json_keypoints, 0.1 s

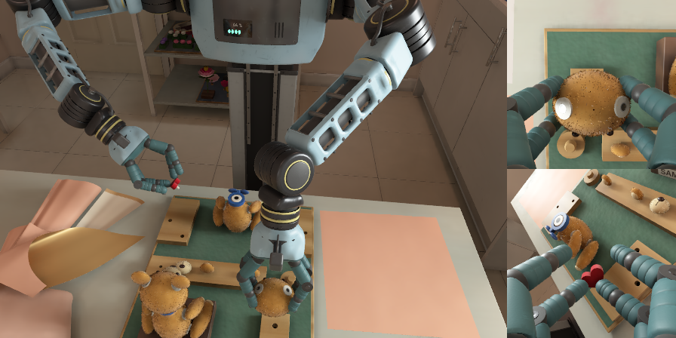R 434 -145 139, 21 77 -60, 67 -56 -48, 34, tips 18 -25 131, 19 25 131, -19 12 129, -19 -11 129. L 652 89 105, 38 0 -93, 0 -100 0, 47, tips 20 31 130, 19 -32 131, -19 -33 131, -19 32 131. Base. Camera 991 94 676, -75 -9 -66, -11 99 0
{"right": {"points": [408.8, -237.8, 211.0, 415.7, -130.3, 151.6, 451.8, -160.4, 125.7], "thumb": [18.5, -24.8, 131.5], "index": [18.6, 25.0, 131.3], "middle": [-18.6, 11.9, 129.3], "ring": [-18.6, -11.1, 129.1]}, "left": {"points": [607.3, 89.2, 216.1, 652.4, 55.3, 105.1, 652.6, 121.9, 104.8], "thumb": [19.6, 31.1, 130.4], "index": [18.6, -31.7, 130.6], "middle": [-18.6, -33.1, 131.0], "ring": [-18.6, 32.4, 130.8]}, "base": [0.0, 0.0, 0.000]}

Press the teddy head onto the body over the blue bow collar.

{"right": {"points": [408.3, -237.8, 211.0, 415.3, -130.3, 151.7, 451.5, -160.5, 125.7], "thumb": [18.5, -25.0, 131.5], "index": [18.6, 24.7, 131.3], "middle": [-18.6, -1.0, 123.3], "ring": [-18.6, 1.9, 123.1]}, "left": {"points": [547.8, 65.8, 254.5, 592.4, 38.6, 143.4, 593.5, 90.4, 143.2], "thumb": [19.0, 5.8, 122.2], "index": [18.6, 5.8, 115.9], "middle": [-18.6, 4.9, 116.4], "ring": [-18.6, -5.6, 116.1]}}
